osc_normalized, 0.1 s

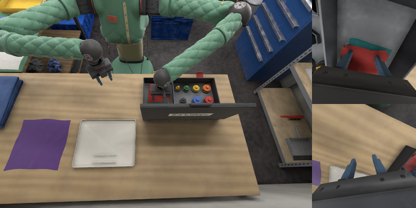R 653 -28 142, 4 3 -100, -54 84 0, 48. L 699 273 26, 0 0 -100, 0 -100 0, 66. Base. Camera 1109 208 825, -42 5 -91, 2 100 4

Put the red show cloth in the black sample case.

[0.080, -0.120, -0.006, -0.013, -0.001, 0.071, 0.13, -0.001, 0.003, -0.008, 0.000, 0.000, 0.000, -0.19, 0.000, 0.000, 0.000]
